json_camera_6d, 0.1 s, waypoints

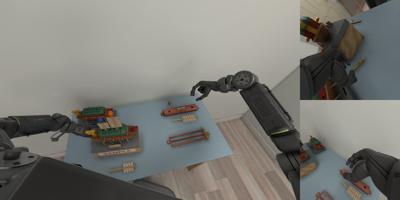R 221 -17 599, -45 70 55, -42 -71 56, 22, tips 13 22 104, 20 57 106, 5 57 105, -8 33 56, -18 33 50. L -384 220 759, -6 45 89, -98 -21 4, 8, tips 15 -24 91, 15 -54 92, 5 -37 63, -8 -34 56, -18 -33 50. Base. Head 15 52. Camera 789, 0 -61 -79
{"right": {"position": [0.221, -0.017, 0.599], "rotation": [-0.786, -0.016, -0.619, -0.425, -0.713, 0.558], "gripper": 0.022, "thumb": [0.013, 0.022, 0.104], "index": [0.020, 0.057, 0.106], "middle": [0.005, 0.057, 0.105], "ring": [-0.008, 0.033, 0.056], "little": [-0.018, 0.033, 0.050]}, "left": {"position": [-0.384, 0.220, 0.759], "rotation": [-0.203, 0.870, -0.450, -0.977, -0.207, 0.042], "gripper": 0.008, "thumb": [0.015, -0.024, 0.091], "index": [0.015, -0.054, 0.092], "middle": [0.005, -0.037, 0.063], "ring": [-0.008, -0.034, 0.056], "little": [-0.018, -0.033, 0.050]}, "base": [0.000, 0.000, 0.000], "head": [0.254, 0.909]}

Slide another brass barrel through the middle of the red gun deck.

{"right": {"position": [0.221, -0.017, 0.599], "rotation": [-0.785, -0.017, -0.619, -0.425, -0.713, 0.558], "gripper": 0.022, "thumb": [0.013, 0.021, 0.104], "index": [0.020, 0.057, 0.106], "middle": [0.005, 0.056, 0.105], "ring": [-0.008, 0.033, 0.056], "little": [-0.018, 0.033, 0.050]}, "left": {"position": [-0.378, 0.227, 0.768], "rotation": [-0.166, 0.900, -0.402, -0.986, -0.140, 0.093], "gripper": 0.008, "thumb": [0.015, -0.024, 0.091], "index": [0.015, -0.054, 0.092], "middle": [0.005, -0.037, 0.063], "ring": [-0.008, -0.034, 0.056], "little": [-0.018, -0.033, 0.049]}, "base": [0.000, 0.000, 0.000], "head": [0.261, 0.909]}
